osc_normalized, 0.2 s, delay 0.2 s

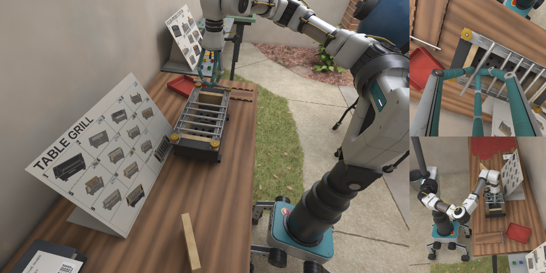R 575 -120 1036, 0 1 -100, -4 100 1, 5, tips 0 -14 199, 4 4 200, -6 4 199. Base. Camera 362 583 1462, 22 -68 -70, -94 -34 3

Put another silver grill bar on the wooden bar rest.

[0.047, -0.312, -0.031, -0.007, -0.007, -0.453, 1.00, 0.000, 0.000, 0.000, 0.000, 0.000, 0.000, 0.000, 0.000, 0.000, 0.000, 0.000, 0.000]
